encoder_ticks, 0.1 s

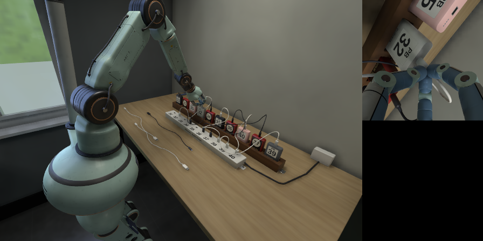R joints -13 30 113 25 -10 -21, 602 123 136, 66 9 -75, 75 9 66, 2, tips 0 -3 145, 8 10 147, -7 9 147. Torso joints 314. Base. Camera -100 -619 556, 53 71 -48, 81 -58 3
1902,2394,3336,2331,1930,1812,2,0,-3,145,8,10,147,-7,9,147,314,0,0,2048

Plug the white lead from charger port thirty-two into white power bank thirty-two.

1904,2395,3324,2371,1951,1770,0,0,-2,144,0,0,143,0,0,142,314,0,0,2048
